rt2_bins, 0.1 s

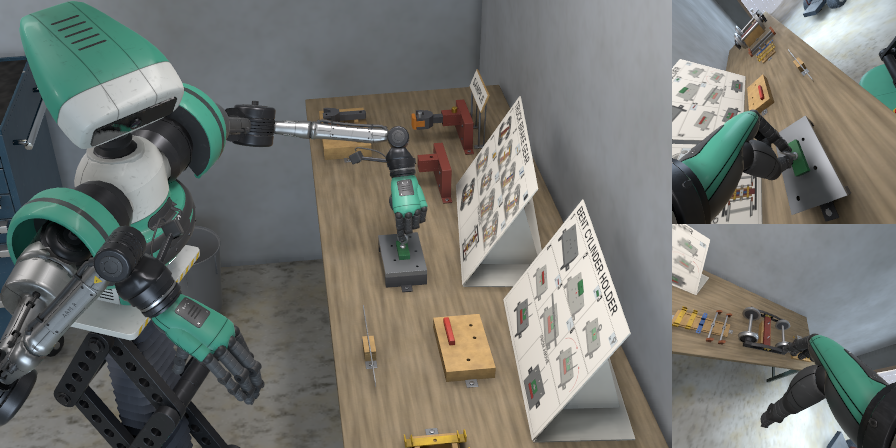R 406 -436 487, 0 0 -100, 100 0 0, 96, tips 15 -12 123, 21 106 124, 4 106 125, -13 107 122, -28 104 102. L 392 483 91, 1 1 -100, -46 89 1, 0, tips 13 -37 124, 17 -52 126, 7 -45 62, -10 -42 56, -22 -42 51. Base. Camera 937 -1313 1425, -30 77 -57, 94 34 -4

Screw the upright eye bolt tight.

0 128 128 128 128 128 128 0 128 128 128 128 128 128 128 128 128 128 128 128 128 128 128 128 128 128 127 129 167 217 128 134 128 128 121 127 128 128 130 128 128 130 128 128 128 128 128 128
